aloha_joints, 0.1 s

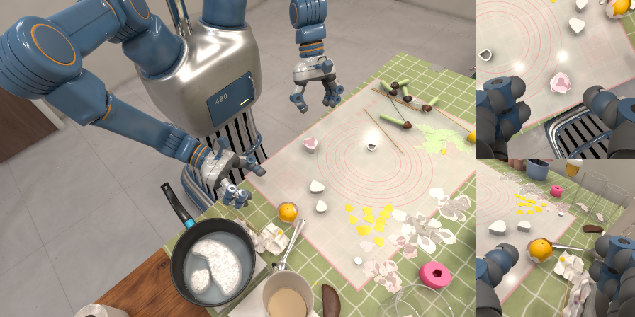R joints 36 56 6 129 137 66 -133, 486 -192 124, 88 35 -31, 43 -87 24, 70, tips 0 -47 116, 15 46 117, -15 46 117. L joints -16 38 -17 134 156 20 -86, 444 89 155, 46 -30 -84, -39 -91 11, 52, tips 0 38 116, 15 -37 117, -15 -37 117. Torso joints 204. Camera 781 -370 681, -53 29 -80, 64 75 -15
[-0.281, 0.672, -0.304, 2.333, 2.715, 0.351, -1.508, 0.46, 0.000, 0.038, 0.116, 0.015, -0.037, 0.117, -0.015, -0.037, 0.117, 0.625, 0.976, 0.099, 2.254, 2.384, 1.151, -2.313, 0.61, 0.000, -0.047, 0.116, 0.015, 0.046, 0.117, -0.015, 0.046, 0.117, 0.204]

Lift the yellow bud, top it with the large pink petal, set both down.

[-0.605, 0.837, -0.514, 2.292, 2.864, 0.322, -1.353, 0.48, 0.000, 0.039, 0.116, 0.015, -0.038, 0.117, -0.015, -0.038, 0.117, 0.589, 1.092, 0.106, 2.179, 2.465, 1.179, -2.366, 0.63, 0.000, -0.048, 0.116, 0.015, 0.047, 0.118, -0.015, 0.047, 0.118, 0.204]
